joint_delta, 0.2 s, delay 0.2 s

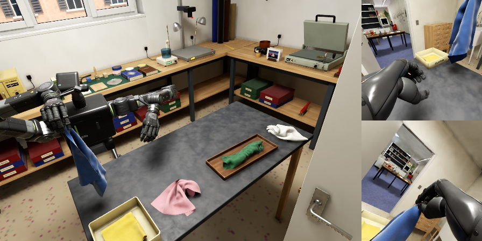R joints 152 32 -95 106 60 -78 78, 532 -82 417, 70 0 -71, 71 0 70, 0, tips 12 45 122, 23 52 125, 3 55 126, -13 47 122, -27 49 109. L joints 106 86 -73 130 100 -46 46, 429 210 174, 11 -60 -79, -95 16 -25, 26, tips 15 -26 124, 21 -67 125, 4 -67 126, -12 -68 122, -28 -70 109. Torso joints 178. Base. Camera 1299 -34 823, -74 40 -54, 52 85 -8

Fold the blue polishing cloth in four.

R500497500499500499501500t507527485i496483492m502488494r500501500l500501500 L500503500500503501496500t500500500i500499500m500500500r500500500l500500500 B499508501
